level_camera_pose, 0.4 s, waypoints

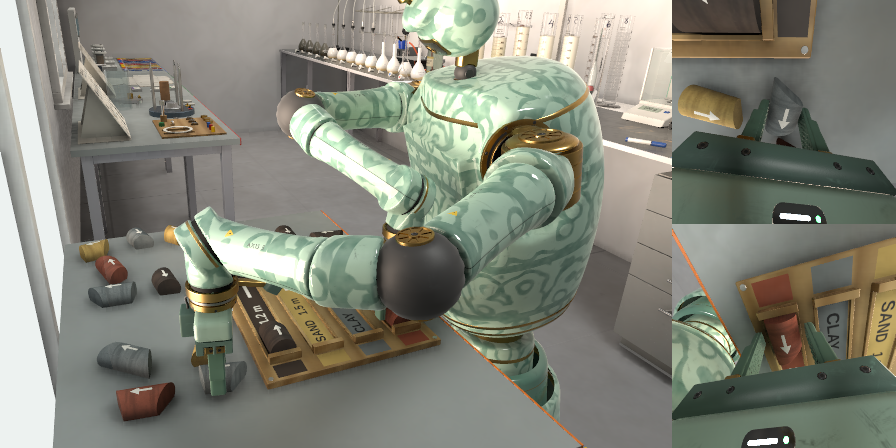R 118 487 797, 0 100 -1, -92 -1 -40, 56. L -156 500 627, 0 100 -1, 19 -1 -98, 41. Base. Camera 526, 1 39 92, 100 -2 0
R530622449500600499408499460056 L461625407500600499519499402041 B500500500

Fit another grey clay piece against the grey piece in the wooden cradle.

R527613454500600499408499460059 L461613407500600499519499402033
